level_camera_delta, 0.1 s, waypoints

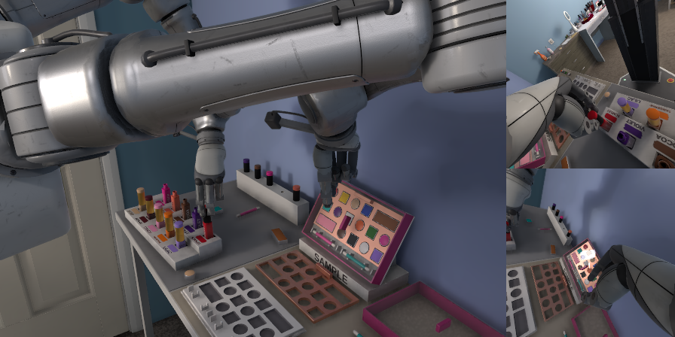R 127 363 726, 0 100 -1, 37 1 93, 14, tips 15 30 134, 16 72 136, 7 47 80, -11 43 71. L -121 498 936, 0 100 0, -7 0 100, 10, tips 16 -36 134, 27 -64 136, 6 -60 135, -11 -47 60. Camera 614, -1 39 92, 100 3 0

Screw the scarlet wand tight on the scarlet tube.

R500500500501499500501t500500500i499498500m500500500r500500500 L500500500500472499503t500501500i500499500m500499500r500501500
